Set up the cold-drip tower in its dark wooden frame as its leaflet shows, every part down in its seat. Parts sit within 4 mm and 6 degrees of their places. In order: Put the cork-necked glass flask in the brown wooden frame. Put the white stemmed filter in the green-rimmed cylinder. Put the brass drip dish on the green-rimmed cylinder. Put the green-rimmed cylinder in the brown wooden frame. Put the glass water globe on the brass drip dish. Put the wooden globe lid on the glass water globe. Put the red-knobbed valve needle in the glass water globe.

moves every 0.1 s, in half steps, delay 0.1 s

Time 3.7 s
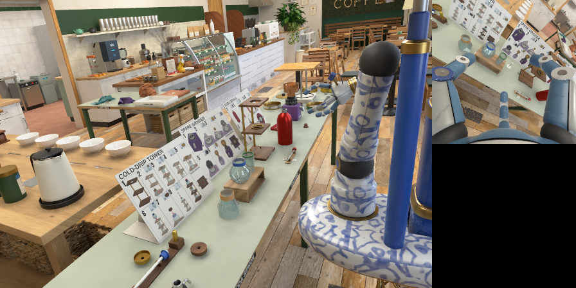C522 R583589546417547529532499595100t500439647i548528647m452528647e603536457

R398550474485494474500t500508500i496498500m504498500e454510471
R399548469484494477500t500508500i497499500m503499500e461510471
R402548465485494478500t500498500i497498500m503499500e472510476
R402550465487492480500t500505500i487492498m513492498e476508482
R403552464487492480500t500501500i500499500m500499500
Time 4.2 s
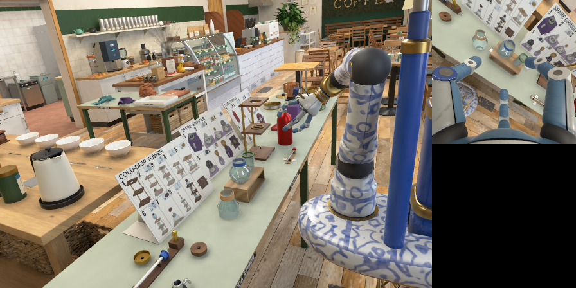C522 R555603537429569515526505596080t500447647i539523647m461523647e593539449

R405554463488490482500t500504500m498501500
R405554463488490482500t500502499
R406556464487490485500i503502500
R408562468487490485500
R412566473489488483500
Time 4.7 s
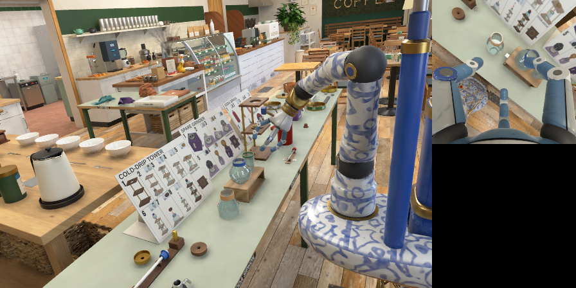C522 R531619528441581501519513597080t500452646i542524647m459524647e593536457

R413570479489488483500
R417576484489488483500
R422578492488486486500
R432574502491486489500
R445566508493490490500
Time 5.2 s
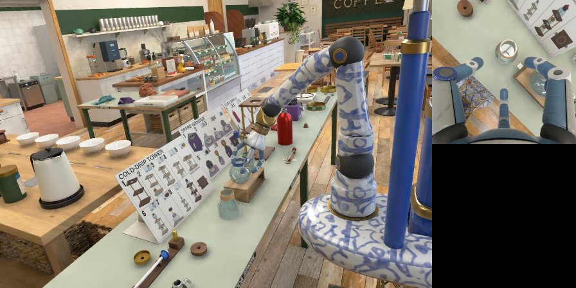C522 R512637525453587487510520597080t500452646i542524647m459524647e593533487

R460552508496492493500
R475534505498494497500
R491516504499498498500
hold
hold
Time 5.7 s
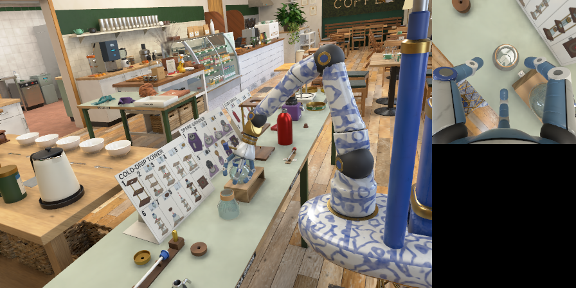C522 R505647526458589481506523597080t500452646i542524647m459524647e588540510

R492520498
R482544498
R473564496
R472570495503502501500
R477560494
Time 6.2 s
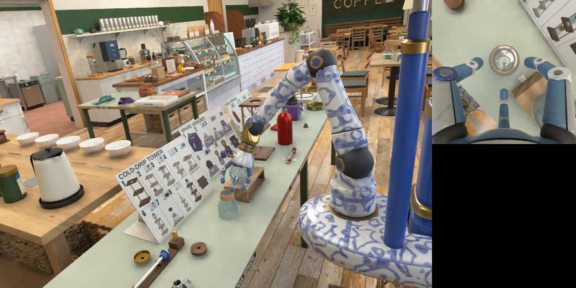C522 R500658525458589482506523597080t500452646i542524647m459524647e582545519

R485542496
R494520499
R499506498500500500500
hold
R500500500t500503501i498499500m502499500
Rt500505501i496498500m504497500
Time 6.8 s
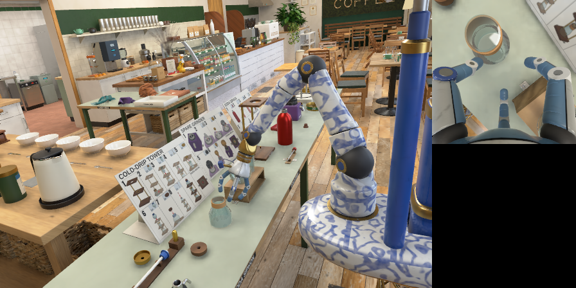C522 R498664525458589482507522597080t500451646i542524647m459524647e578548522

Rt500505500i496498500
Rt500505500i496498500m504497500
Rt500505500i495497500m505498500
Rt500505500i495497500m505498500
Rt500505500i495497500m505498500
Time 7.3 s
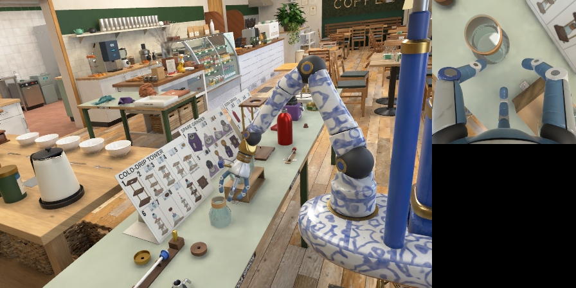C522 R498664525458589482507522597066t500459647i536521647m465520647e578548522

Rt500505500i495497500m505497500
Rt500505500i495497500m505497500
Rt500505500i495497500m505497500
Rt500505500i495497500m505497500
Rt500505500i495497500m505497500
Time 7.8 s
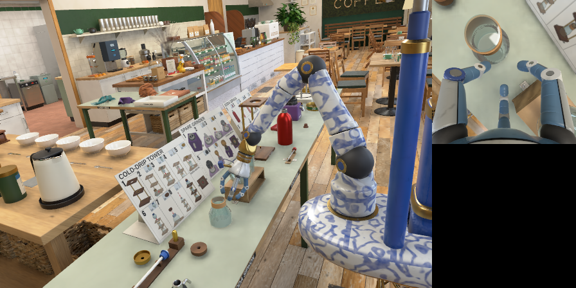C522 R498664525458589482507522597052t500466647i530517647m471517647e578548522

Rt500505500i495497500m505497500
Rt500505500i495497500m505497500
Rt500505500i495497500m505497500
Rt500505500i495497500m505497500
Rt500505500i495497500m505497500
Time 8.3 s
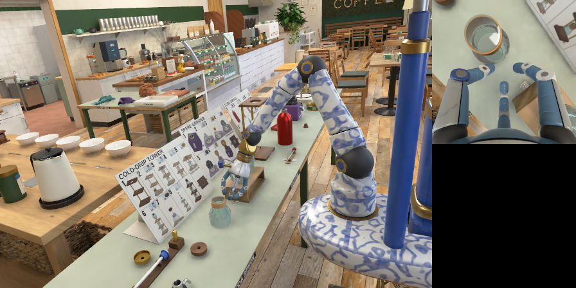C522 R498664525458589482507522597034t500475647i522513647m479512647e578548522

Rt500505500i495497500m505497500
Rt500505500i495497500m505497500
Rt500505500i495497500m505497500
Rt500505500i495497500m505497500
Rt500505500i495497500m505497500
